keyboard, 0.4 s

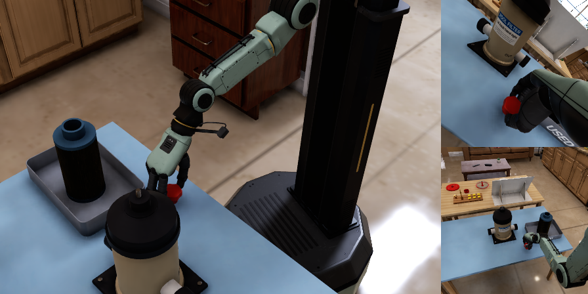R -118 1102 1041, 0 100 0, -66 0 -75, 40, tips 19 27 148, 31 87 150, 7 85 149, -13 48 73. Camera 1155, 1 67 74, 100 -1 0

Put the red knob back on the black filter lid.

> a3 r71 s22 q11 x15 middle 0 0 1 ring 0 1 -3
